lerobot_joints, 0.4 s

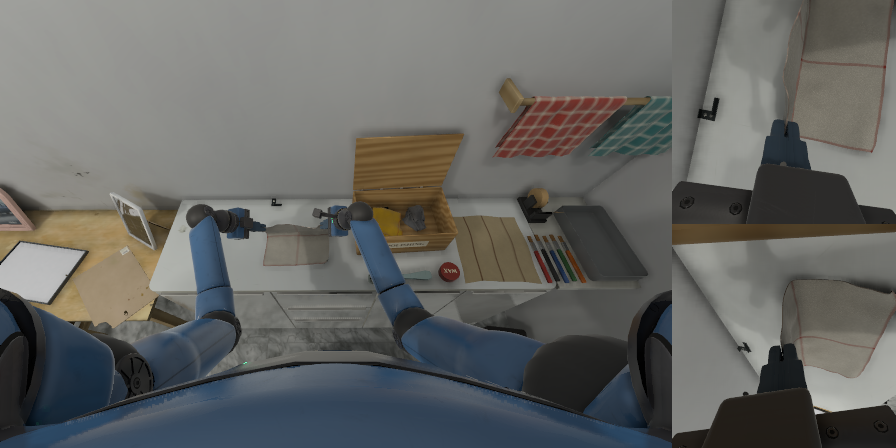R joints -20 14 83 20 -67 99, 575 40 112, 35 47 -81, -91 -3 -41, 2. L joints 21 13 84 34 -87 -114, 566 266 111, 35 -47 -81, -92 -3 -38, 2. Torso joints 767. Base. Head 0 58. Camera 99 0 882, 53 0 -85, 0 -100 0
{"right_j1.pos": -20.0, "right_j2.pos": 14.1, "right_j3.pos": 82.9, "right_j4.pos": 20.2, "right_j5.pos": -67.4, "right_j6.pos": 99.1, "right_grip.pos": 2, "left_j1.pos": 20.8, "left_j2.pos": 12.9, "left_j3.pos": 84.3, "left_j4.pos": 34.5, "left_j5.pos": -87.0, "left_j6.pos": -113.5, "left_grip.pos": 2, "t1.pos": 767.3, "forward.pos": 0.0, "left.pos": 0.0, "turn_left.pos": 0.0, "pan.pos": 0.1, "tilt.pos": 57.9}

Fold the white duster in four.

{"right_j1.pos": -22.1, "right_j2.pos": 7.2, "right_j3.pos": 87.9, "right_j4.pos": 18.2, "right_j5.pos": -59.6, "right_j6.pos": 98.1, "right_grip.pos": 4, "left_j1.pos": 23.1, "left_j2.pos": 6.0, "left_j3.pos": 89.4, "left_j4.pos": 37.7, "left_j5.pos": -82.2, "left_j6.pos": -118.8, "left_grip.pos": 4, "t1.pos": 767.3, "forward.pos": 0.0, "left.pos": -0.1, "turn_left.pos": 0.0, "pan.pos": 0.1, "tilt.pos": 57.9}
